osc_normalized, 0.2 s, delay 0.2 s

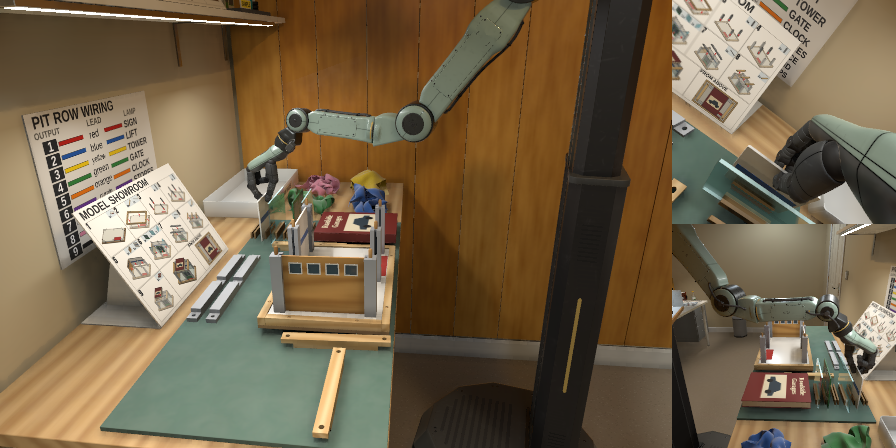R 777 56 130, 0 0 -100, 97 23 0, 0, tips 20 47 148, 31 65 150, 8 65 150, -13 49 76. Base. Camera 26 1300 581, 36 -86 -36, -93 -37 -3

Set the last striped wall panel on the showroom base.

[0.000, 0.000, 0.112, 0.000, 0.000, 0.000, 1.00, 0.000, 0.000, 0.000, 0.000, 0.000, 0.000, 0.000, 0.000, 0.000, 0.000, 0.003, -0.018, 0.000, 0.000, 0.000]
